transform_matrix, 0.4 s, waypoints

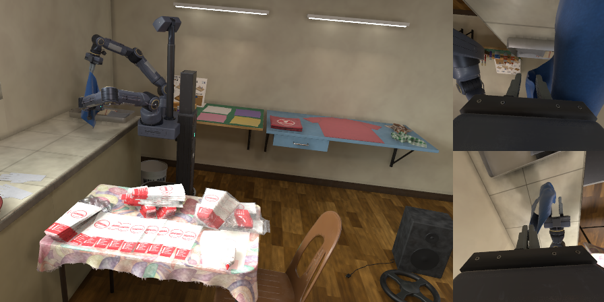R 504 120 399, 25 7 -97, -96 17 -24, 2. L 442 135 154, -4 -93 -37, 100 -4 0, 30. Base. Camera -667 2417 823, 7 -93 -36, -99 -11 8
right matrix: -0.152 -0.955 0.253 0.504 -0.982 0.174 0.067 0.120 -0.108 -0.239 -0.965 0.399; gripper: 0.002
left matrix: 0.012 0.999 -0.041 0.442 0.371 -0.043 -0.928 0.135 -0.929 -0.004 -0.371 0.154; gripper: 0.030
base: 0.000 0.000 0.000

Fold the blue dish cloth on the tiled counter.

right matrix: -0.151 -0.956 0.252 0.504 -0.983 0.173 0.068 0.120 -0.108 -0.237 -0.965 0.399; gripper: 0.000
left matrix: 0.014 0.999 -0.040 0.441 0.372 -0.042 -0.927 0.135 -0.928 -0.002 -0.372 0.154; gripper: 0.003
